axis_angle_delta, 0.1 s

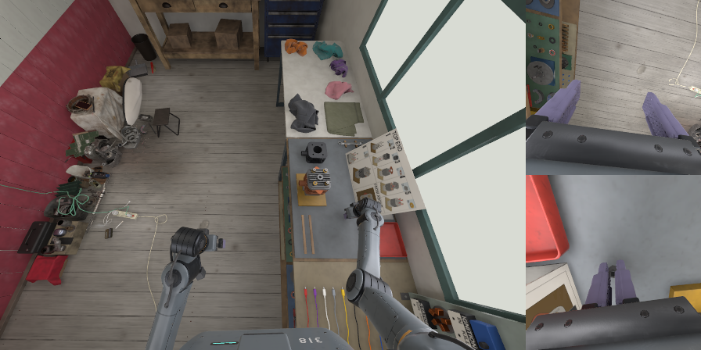R 385 -467 47, 0 1 -100, -3 100 1, 12. L 250 200 288, 0 0 -100, 0 100 0, 94. Base. Head -2 66. Camera 219 -2 1008, 40 -1 -92, -3 -100 0

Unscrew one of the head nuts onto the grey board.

right position: 0.0 -0.1 -1.7; rotation: -0.14 0.00 -0.99 3.5; gripper: 0.0
left position: 0.0 0.0 0.0
base: 0.0 0.0 0.0
